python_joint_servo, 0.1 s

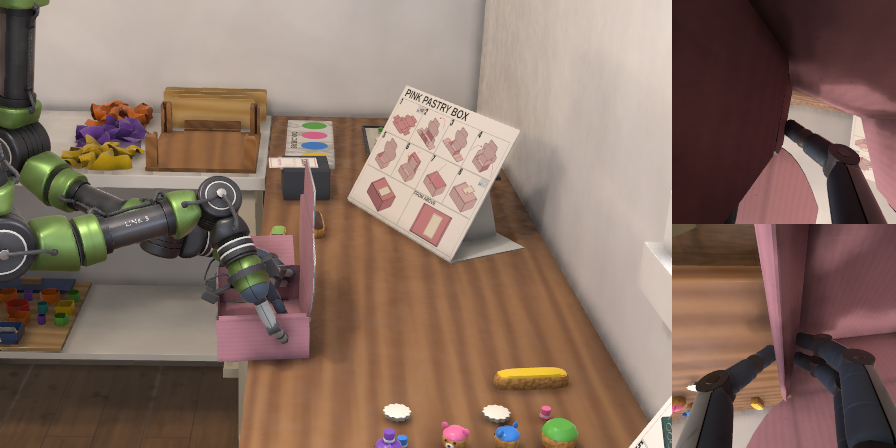R joints -26 0 98 -42 -88 -63, 529 -96 910, 44 12 -89, -13 99 7, 15, tips 0 -14 143, 12 19 146, -12 15 146. L joints -26 -16 93 -75 -53 -9, 532 127 913, 91 -22 -36, 20 98 -9, 0, tips 0 7 144, 12 -7 146, -12 -7 147. Torso joints 737. Base. Camera 555 -1640 1690, 4 93 -36, 100 -3 3
right.servo_j([-0.454, -0.003, 1.712, -0.735, -1.533, -1.098])
right.gripper.move(0.015)
right.move_thumb(0.000, -0.014, 0.143)
right.move_index(0.012, 0.019, 0.146)
right.move_middle(-0.012, 0.015, 0.146)
left.servo_j([-0.454, -0.273, 1.632, -1.306, -0.933, -0.153])
left.gripper.move(0.000)
left.move_thumb(0.000, 0.007, 0.144)
left.move_index(0.012, -0.007, 0.146)
left.move_middle(-0.012, -0.007, 0.147)
torso.move(0.737)
base.move(0.000, 0.000, 0.000)

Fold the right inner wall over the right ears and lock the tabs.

right.servo_j([-0.475, -0.025, 1.688, -0.784, -1.493, -1.027])
right.gripper.move(0.000)
right.move_thumb(0.000, -0.005, 0.139)
right.move_index(0.012, 0.007, 0.142)
right.move_middle(-0.012, 0.005, 0.142)
left.servo_j([-0.455, -0.269, 1.596, -1.360, -0.930, -0.089])
left.gripper.move(0.001)
left.move_thumb(0.000, -0.011, 0.135)
left.move_index(0.012, 0.009, 0.138)
left.move_middle(-0.012, 0.012, 0.137)
torso.move(0.736)
